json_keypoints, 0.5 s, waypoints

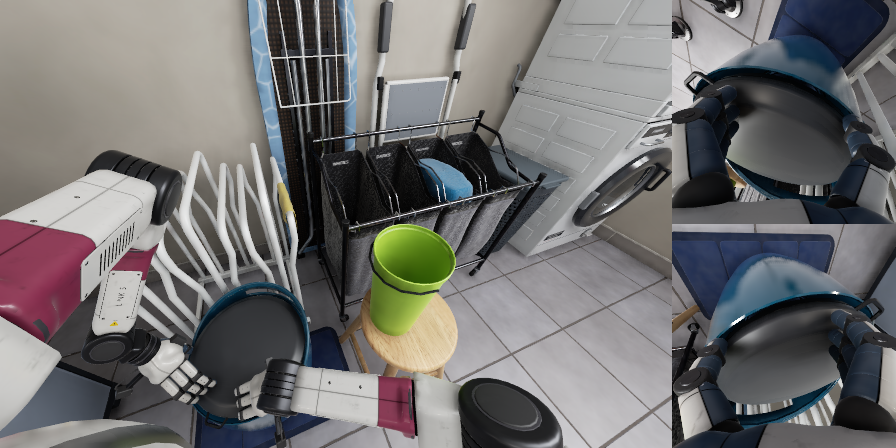R 391 247 445, 0 37 -93, -76 60 24, 118, tips 0 -76 140, 23 60 147, 0 60 147, -23 64 147. L 343 441 446, 13 -31 -94, 36 90 -24, 121, tips 0 79 140, 23 -60 147, 0 -60 147, -23 -64 147. Camera 343 35 1129, 67 32 -67, 43 -90 0
{"right": {"points": [390.9, 202.0, 556.8, 443.5, 204.9, 428.6, 338.3, 288.5, 462.2], "thumb": [0.0, -76.1, 140.5], "index": [23.0, 60.0, 146.6], "middle": [0.0, 60.1, 146.5], "ring": [-23.0, 63.7, 146.7]}, "left": {"points": [327.1, 478.2, 559.5, 368.5, 504.9, 429.3, 317.4, 377.9, 463.4], "thumb": [0.0, 78.5, 139.8], "index": [23.0, -60.2, 146.6], "middle": [0.0, -60.3, 146.5], "ring": [-23.0, -63.9, 146.7]}}

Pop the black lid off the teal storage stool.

{"right": {"points": [390.5, 207.6, 563.3, 437.2, 218.4, 436.6, 339.8, 290.9, 469.3], "thumb": [0.0, -62.2, 144.8], "index": [23.0, 59.9, 146.9], "middle": [0.0, 59.9, 146.9], "ring": [-23.0, 64.0, 146.7]}, "left": {"points": [332.3, 471.7, 565.9, 373.2, 488.7, 437.4, 323.5, 375.7, 470.1], "thumb": [0.0, 61.8, 145.1], "index": [23.0, -60.5, 147.0], "middle": [0.0, -60.5, 147.0], "ring": [-23.0, -64.3, 146.6]}}
